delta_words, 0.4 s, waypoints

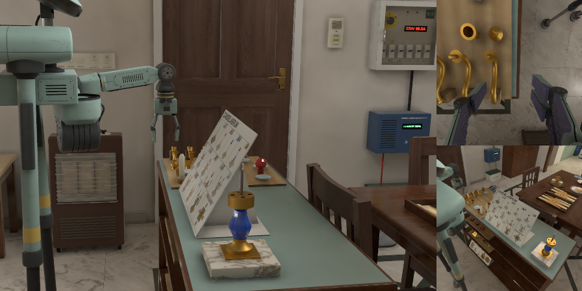R -194 405 2043, 0 100 0, -99 0 -16, 72. Base. Camera 515, 0 21 98, 100 -2 0

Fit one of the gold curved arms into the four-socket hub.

R right 0 tipaway 0 B537515500
